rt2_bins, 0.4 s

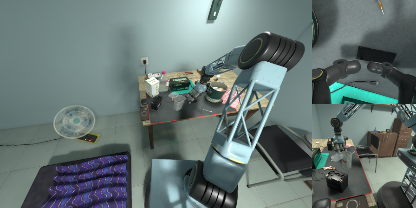R 749 -156 793, 0 4 -100, -56 83 3, 11, tips 0 -18 158, 30 125 157, 0 16 160, -30 121 160. Base. Head 2 48. Camera 19 206 1498, 67 2 -74, 3 -100 0

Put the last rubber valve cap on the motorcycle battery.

0 127 126 116 128 128 128 236 128 128 128 128 128 128 128 128 128 128 128 128 128 128 128 128 128
